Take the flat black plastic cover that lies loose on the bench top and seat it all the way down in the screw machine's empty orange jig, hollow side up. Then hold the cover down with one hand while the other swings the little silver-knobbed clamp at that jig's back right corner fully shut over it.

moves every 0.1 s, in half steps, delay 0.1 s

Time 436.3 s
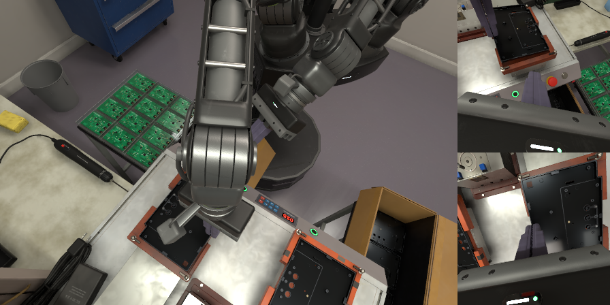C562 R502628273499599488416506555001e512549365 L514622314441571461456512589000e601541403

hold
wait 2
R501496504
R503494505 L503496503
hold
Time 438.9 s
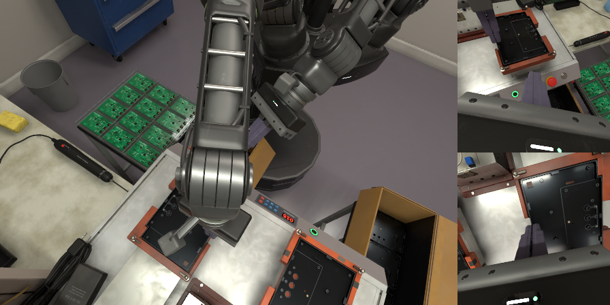C562 R502634274497600495416500555001e514554360 L514622314441571461456512589000e601541403

R500504502
R500500502500500502500
R500500502500500502500
hold
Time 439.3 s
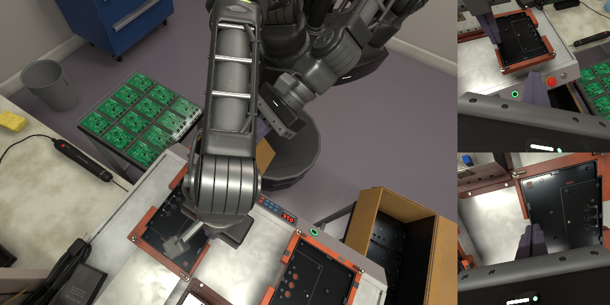C562 R502635274496600497416498554001e514555359 L514622314441571461456512589000e601541403

hold
R500500502500500500511
hold
hold
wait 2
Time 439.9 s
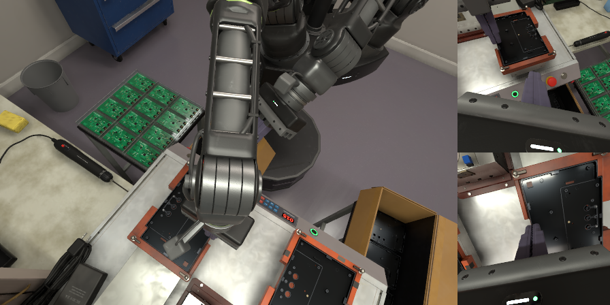C562 R502635273496600497416498554007e514556359 L514622314441571461456512589000e601541403

R503498503
R503492503 L500498502500498500500
R500480502 L493502496500494502500
R494468501496500501500 L480506486501492504500
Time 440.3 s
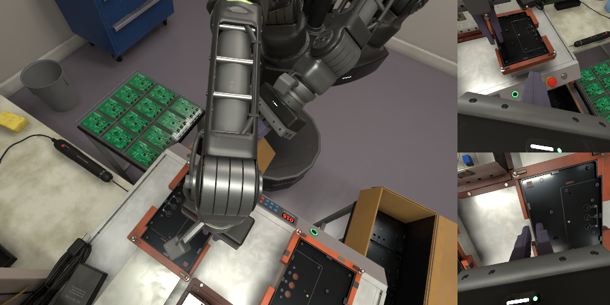C562 R502634274495600497416498554012e515555359 L513623313441571461454511588000e600542403

R472464495493500504500 L467510475502486508500
R445468487489500507500 L457514467502482510500
R419480479485500508500 L446518456503476512500
R403488474482500511500 L441518451503474514500
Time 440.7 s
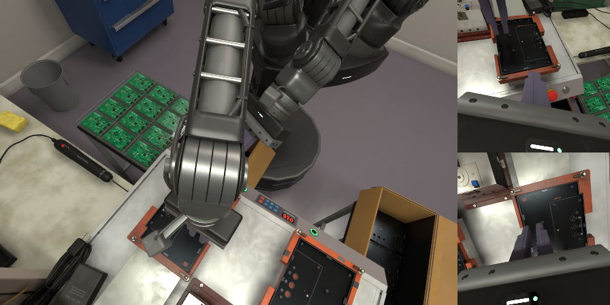C562 R490627270492599489416499555012e512555361 L504626305443568454442506581000e591552401

R398492471482500511500 L444518458501476512500
R403494472482498511500e470532497 L457518467500482510500
R421504480484498510500 L472518480500490508500
R443516487489500507500 L489518488499494504500
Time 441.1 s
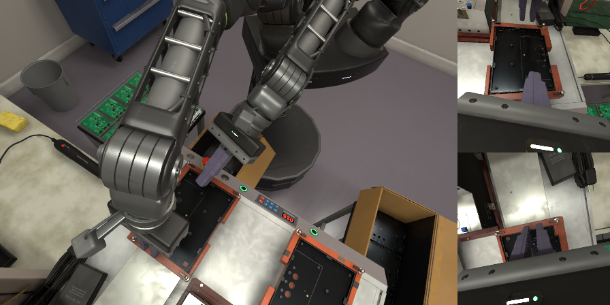C562 R469628264485596477416500554012e507560361 L494631298444565448432500573000e582567399

R471522493 L497514495
R492524500 L498510499
R500512502498500500500 L499506502
L497504505
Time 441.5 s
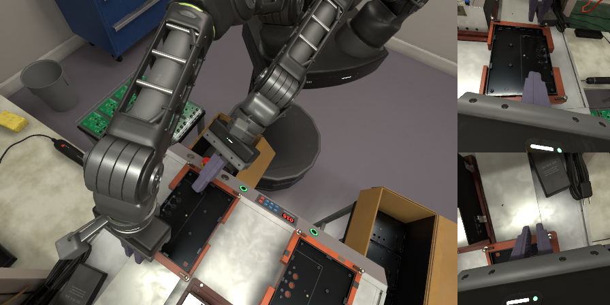C562 R465632263484595475416500554012e505563360 L493633297444564447431500572000e581569398

hold
hold
R503498503 L503504503
R506498507
R506498509
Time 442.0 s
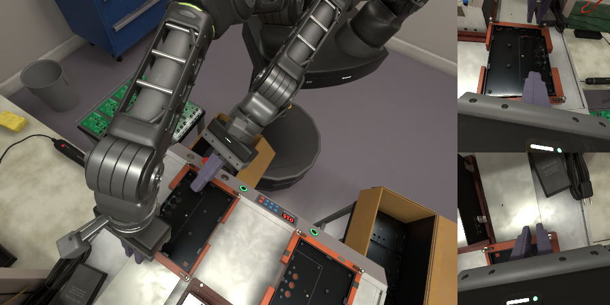C562 R466632263484595474416500554012e505562361 L492633297444564447431500572000e581570398

R507498511
R509498512
R508496515
R506496515
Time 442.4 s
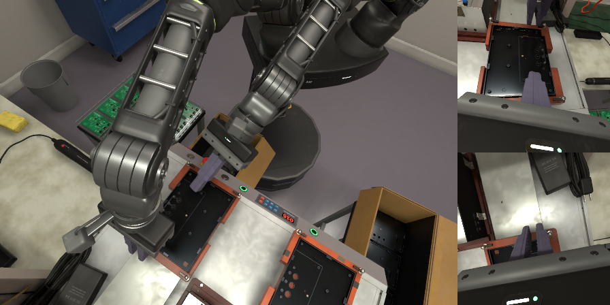C562 R467632265484595474416500554012e505559363 L492633297444564447431500572000e581570398

R505498513
R505498511
R504498509
hold
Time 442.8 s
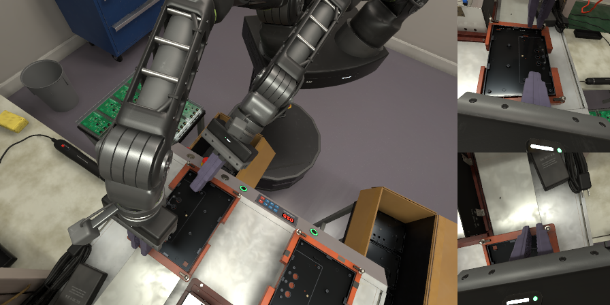C562 R467632267484595474416500554012e505556365 L492633297444564447431500572000e581570398

hold
R502496501
R503492495 L505502503
R503480495 L505488503
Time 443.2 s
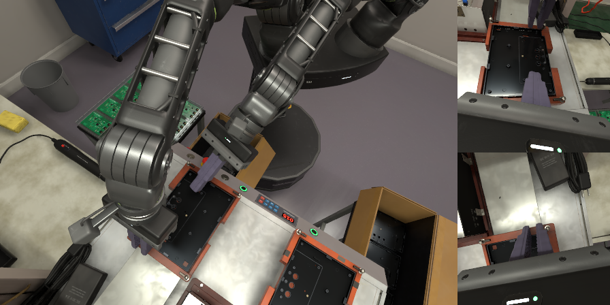C562 R468632266484595474416500554012e505557364 L492633297444564447431500572000e581570398

R506468499 L507470504
R516446506 L527452518
R529432516500500500540 L552452537500500500540
R539430525500500500540 L566458550500500500540
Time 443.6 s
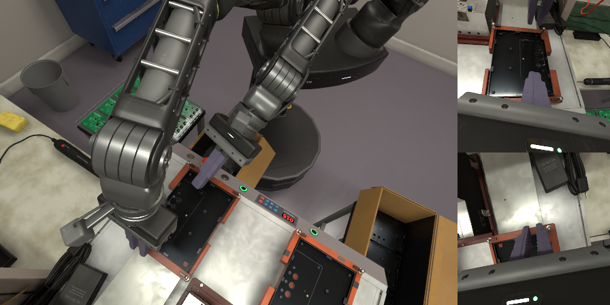C562 R470624266484595474416500554012e507553366 L496626299444564447431500572000e584559403

R543440531500500500540 L570470551500500500540
R537454526500500500540 L558480541500500500540
R525470519500500500540 L540488529501500498540
R513486511500500500540 L520494516501500498540
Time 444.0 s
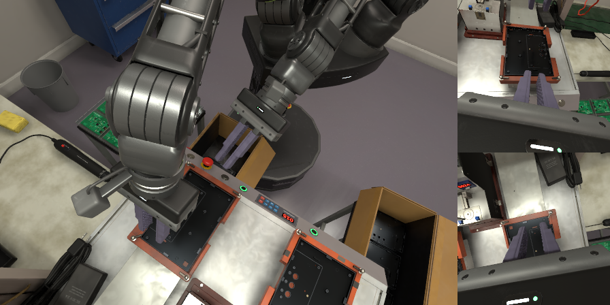C562 R478612272483595474416500554035e510545372 L509620308444563447431500572023e594544408

R503494505500500500540 L506498507500500500540
R500496502500500500540 L502498501500500500540
R502498501500500500540 L505500503500500500540
R503498503500500500540 L503498503500500500540
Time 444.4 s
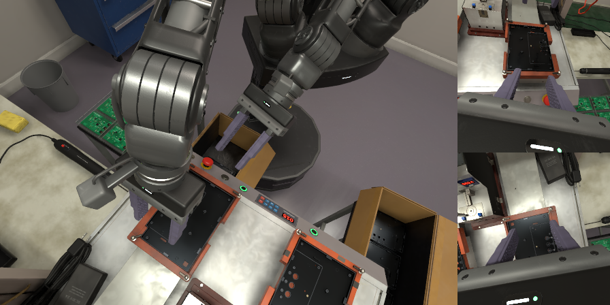C562 R478611272483595474416500554071e510544372 L510620309444564447431500572059e595543408

R503496503500500500535 L502498501500500500540
L500498502500500500538
hold
hold
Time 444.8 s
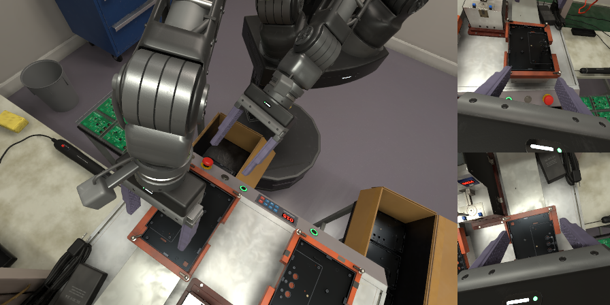C562 R478611272483595474416500554107e510544372 L510620309444564447431500572095e595543408

R500498502
hold
hold
hold
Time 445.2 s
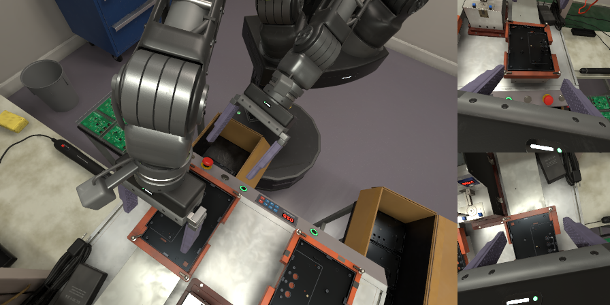C562 R478611272483595474416500554110e510544372 L510620309444564447431500572110e595543408

L503498503
hold
hold
hold
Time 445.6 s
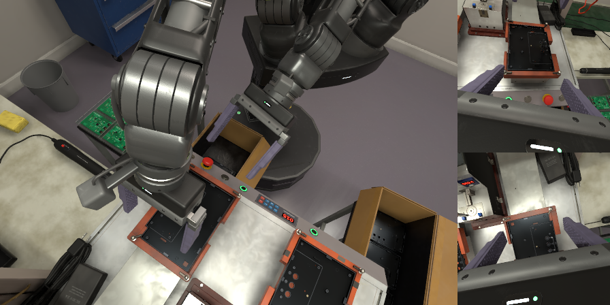C562 R478611272483595474416500554110e510544372 L510620309444564447431500572110e595543408

hold
hold
hold
hold
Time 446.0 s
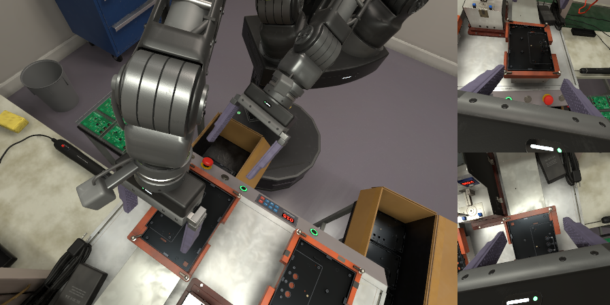C562 R478611272483595474416500554110e510544372 L510620309444564447431500572110e595543408

done
